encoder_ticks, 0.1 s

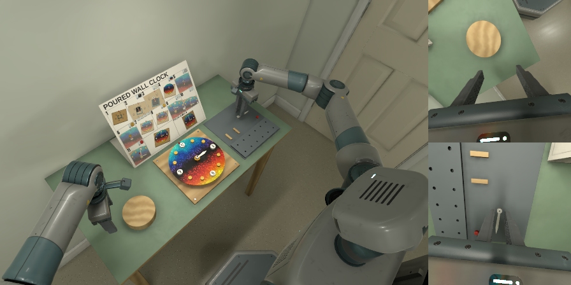R joints 77 56 -78 84 -97 90 -57, 649 -455 33, 0 0 -100, 99 -10 0, 23. L joints 106 49 -102 106 -80 87 -61, 586 285 155, 0 0 -100, -90 44 0, 80. Torso joints 649. Base. Camera 198 318 980, 35 -47 -81, -73 -68 8
2922,2687,1159,2999,941,3071,1396,23,3252,2611,884,3256,1134,3036,1360,80,649,0,0,2048

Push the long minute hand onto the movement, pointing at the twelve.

2915,2685,1158,2997,938,3063,1395,23,3252,2611,884,3256,1134,3036,1359,80,649,0,0,2048
